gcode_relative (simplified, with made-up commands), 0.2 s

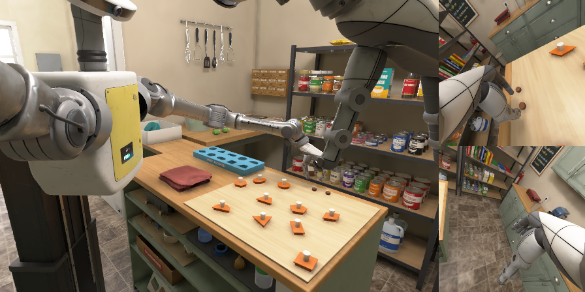R 532 -416 436, 0 0 -100, 100 0 0, 104, tips 9 -10 133, 25 112 135, 7 113 135, -11 113 131. L 769 380 70, 4 -3 -100, -88 47 -5, 22, tips 14 -24 134, 17 -78 136, 7 -47 80, -11 -44 71. Base. Camera 370 -659 515, -1 96 -28, 100 1 0

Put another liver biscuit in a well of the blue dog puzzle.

T2 G91 G1 X3.3 Y-0.9 Z-22.0 A0.3 B-0.3 C0.0 S14.9
T2 M100 (thumb) 0.7 -6.3 0.0
T2 M100 (index) 0.1 5.1 0.0
